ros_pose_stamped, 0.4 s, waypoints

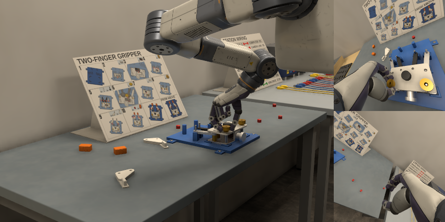R 340 -500 1130, 0 0 -100, 100 0 0, 33, tips 15 23 124, 24 71 125, 7 70 125, -10 40 66, -21 39 60. L 359 -28 866, 0 0 -100, -82 -57 0, 19, tips 15 -29 124, 23 -63 125, 6 -63 125, -10 -43 56, -22 -42 51. Base. Camera -401 1024 1233, 67 -70 -24, -72 -69 -2
right_pose: {position: {x: 0.3400, y: -0.5000, z: 1.1302}, orientation: {x: 0.707, y: 0.707, z: -0.001, w: 0.002}}
right_gripper: {position: 0.0327}
right_thumb: {thumb_x: 0.0147, thumb_y: 0.0228, thumb_z: 0.1242}
right_index: {index_x: 0.0238, index_y: 0.0706, index_z: 0.1253}
right_middle: {middle_x: 0.0066, middle_y: 0.0705, middle_z: 0.1250}
right_ring: {ring_x: -0.0098, ring_y: 0.0405, ring_z: 0.0659}
right_little: {little_x: -0.0215, little_y: 0.0391, little_z: 0.0598}
left_pose: {position: {x: 0.3591, y: -0.0279, z: 0.8658}, orientation: {x: 0.886, y: -0.464, z: -0.001, w: 0.000}}
left_gripper: {position: 0.0188}
left_thumb: {thumb_x: 0.0147, thumb_y: -0.0291, thumb_z: 0.1242}
left_index: {index_x: 0.0233, index_y: -0.0628, index_z: 0.1254}
left_middle: {middle_x: 0.0061, middle_y: -0.0631, middle_z: 0.1249}
left_ring: {ring_x: -0.0100, ring_y: -0.0433, ring_z: 0.0557}
left_little: {little_x: -0.0220, little_y: -0.0422, little_z: 0.0506}
base: {forward: 0.0000, left: 0.0000, turn_left: 0.000}

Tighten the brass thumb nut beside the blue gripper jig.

right_pose: {position: {x: 0.3402, y: -0.5002, z: 1.1299}, orientation: {x: 0.707, y: 0.707, z: -0.001, w: 0.002}}
right_thumb: {thumb_x: 0.0148, thumb_y: 0.0228, thumb_z: 0.1243}
right_ring: {ring_x: -0.0099, ring_y: 0.0403, ring_z: 0.0655}
right_little: {little_x: -0.0208, little_y: 0.0388, little_z: 0.0593}
left_pose: {position: {x: 0.3593, y: -0.0280, z: 0.8656}, orientation: {x: 0.601, y: -0.799, z: -0.001, w: 0.003}}
left_gripper: {position: 0.0038}
left_thumb: {thumb_x: 0.0159, thumb_y: -0.0403, thumb_z: 0.1211}
left_index: {index_x: 0.0226, index_y: -0.0581, index_z: 0.1238}
left_middle: {middle_x: 0.0060, middle_y: -0.0576, middle_z: 0.1230}
left_ring: {ring_x: -0.0101, ring_y: -0.0435, ring_z: 0.0556}
left_little: {little_x: -0.0217, little_y: -0.0422, little_z: 0.0505}
base: {forward: 0.0000, left: -0.0001, turn_left: 0.000}
